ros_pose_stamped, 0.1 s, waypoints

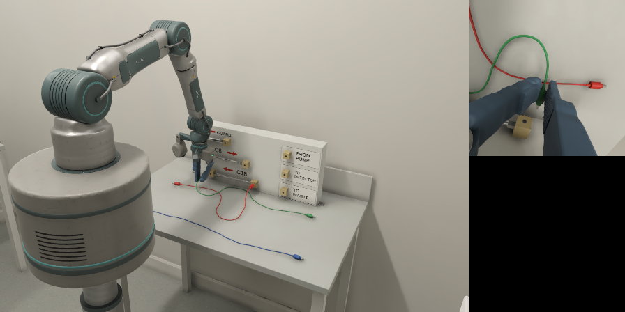R 565 -212 844, 5 5 -100, 34 94 6, 10. Base. Camera -914 -456 1615, 91 6 -41, 7 -100 2
pose: {position: {x: 0.5651, y: -0.2118, z: 0.8444}, orientation: {x: 0.176, y: 0.984, z: 0.026, w: 0.019}}
gripper: {position: 0.0104}
base: {forward: 0.0000, left: 0.0000, turn_left: 0.000}

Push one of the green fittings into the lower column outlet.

pose: {position: {x: 0.5762, y: -0.2250, z: 0.8404}, orientation: {x: 0.209, y: 0.978, z: 0.015, w: 0.018}}
gripper: {position: 0.0058}
base: {forward: -0.0001, left: 0.0000, turn_left: 0.000}
